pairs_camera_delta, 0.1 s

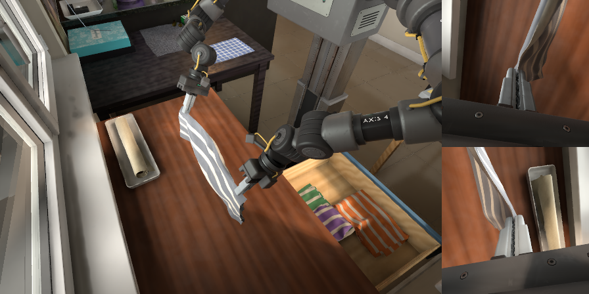R -131 -140 932, -35 88 32, -74 -5 -67, 2. L 56 124 702, -54 64 55, 74 5 67, 2. Camera 1606, -1 -65 -76

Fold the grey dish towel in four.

R: position x=+0 y=+0 z=+0 rotation rx=+0.0 ry=+0.0 rz=+0.0 grip=-1 | L: position x=+0 y=+0 z=+0 rotation rx=+0.0 ry=+0.0 rz=+0.1 grip=-2
